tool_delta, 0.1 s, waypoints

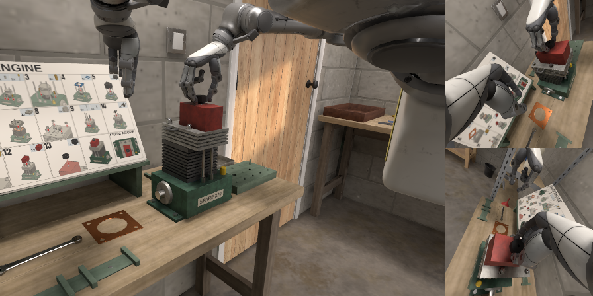R -50 101 784, 1 100 1, -91 1 -42, 28, tips 15 28 133, 26 73 135, 7 72 135, -11 43 66. L -188 71 606, 0 100 0, 20 0 -98, 11, tips 15 -31 134, 16 -69 135, 7 -47 80, -11 -44 72. Base. Camera 422, 2 29 96, 100 -6 0

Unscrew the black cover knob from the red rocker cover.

R501501499499500448486t500511497i499491498m500492497r500501497 L500500500500500500501t500500500i500500500m500500500r500500501 B500499500
